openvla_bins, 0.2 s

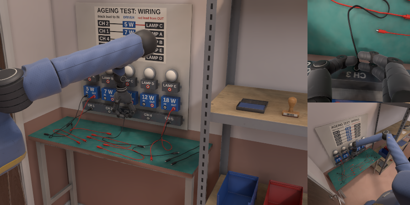R -172 87 1973, 7 88 48, -93 -12 35, 1, tips 0 -15 159, 15 7 159, -15 10 160. Base. Camera 817, 0 -95 -32

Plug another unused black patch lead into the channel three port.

128 128 128 128 128 128 42 128 122 128 128 135 129 128 135 129 128 128 128
